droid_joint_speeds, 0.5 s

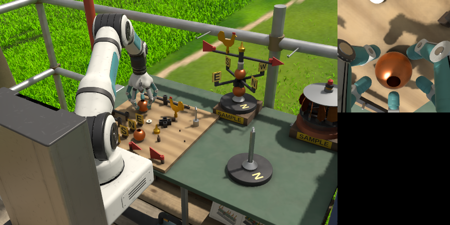R joints -28 58 68 0 54 -47, 655 319 60, 0 0 -100, 26 97 0, 68, tips 0 -42 147, 39 -13 147, 25 34 147, -25 34 147, -40 -13 147. Torso joints 652. Base. Camera -421 -590 901, 68 49 -54, 56 -83 -5

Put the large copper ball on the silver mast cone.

[0.00, 0.04, -0.02, 0.00, -0.03, 0.00, 0.57, 0.000, 0.000, 0.000, 0.000, 0.000, 0.000, 0.000, 0.000, 0.000, 0.000, 0.000, 0.000, 0.000, 0.000, 0.000, 0.000, 0.000, 0.000, 0.000]
